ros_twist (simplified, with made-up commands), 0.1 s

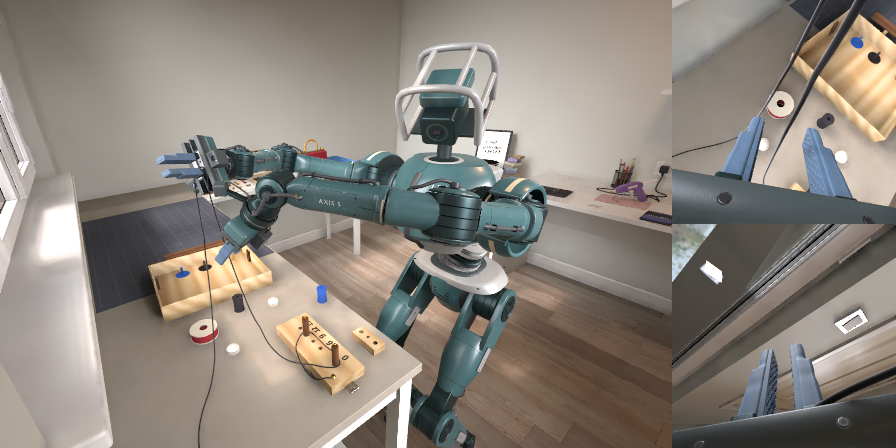R 672 -123 469, 84 51 21, -6 46 -88, 14. L 596 -112 270, 34 -57 -75, -85 -52 1, 38. Base. Camera 789 539 604, -55 -74 -39, -80 60 -3

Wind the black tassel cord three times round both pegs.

right_twist: {linear: {x: 0.000, y: 0.000, z: 0.000}, angular: {x: 0.00, y: 0.00, z: 0.00}}
right_gripper: {position: 0.014}
left_twist: {linear: {x: 0.016, y: -0.015, z: -0.023}, angular: {x: 0.00, y: 0.00, z: 0.00}}
left_gripper: {position: 0.038}
cmd_vel: {linear: {x: 0.000, y: 0.000}, angular: {z: 0.00}}
